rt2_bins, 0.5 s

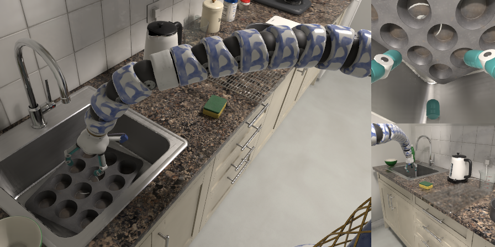R 999 -305 175, 30 -9 -95, 32 95 1, 79, tips 0 -48 146, 41 24 146, -41 24 146. Camera 869 393 980, -18 -71 -68, -98 17 8

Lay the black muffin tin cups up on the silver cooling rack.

0 128 128 96 128 128 128 112 128 128 128 128 128 128 128 128 128
